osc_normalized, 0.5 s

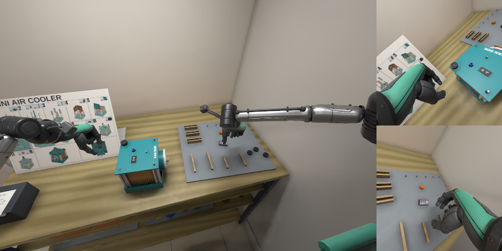R 489 -299 128, 0 1 -100, 62 -78 -1, 37, tips 15 21 124, 24 73 125, 6 73 125, -10 40 66, -22 39 59. L 502 222 188, -8 -15 -99, -94 34 3, 7, tips 15 -31 125, 16 -62 125, 6 -43 74, -10 -40 66, -22 -39 59. Base. Head -14 41. Camera 92 -20 616, 72 -18 -68, -23 -97 1

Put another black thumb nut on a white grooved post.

[-0.007, -0.567, -0.355, 0.002, 0.009, -0.520, 0.23, 0.000, 0.000, 0.000, 0.000, 0.000, 0.000, 0.000, 0.000, 0.000, 0.000, 0.000, 0.000, 0.000, 0.000, 0.000, 0.000, 0.000, 0.000, 0.000, 0.000, 0.000, 0.87, 0.000, 0.000, 0.000, 0.000, 0.000, 0.000, 0.000, 0.000, 0.000, 0.000, 0.000, 0.000, 0.000, 0.000, 0.000, 0.000, 0.000, 0.000, 0.000, 0.000]
